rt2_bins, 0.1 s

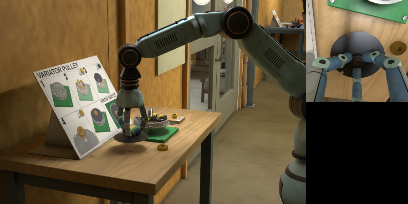R 495 275 56, 0 -1 -100, -96 27 0, 24, tips 0 -19 146, 17 10 146, -17 10 146. Base. Camera -123 1498 486, 39 -89 -23, -92 -40 0

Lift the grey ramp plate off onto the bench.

0 128 128 120 128 128 128 240 128 128 128 128 128 128 128 128 128 128 128 128
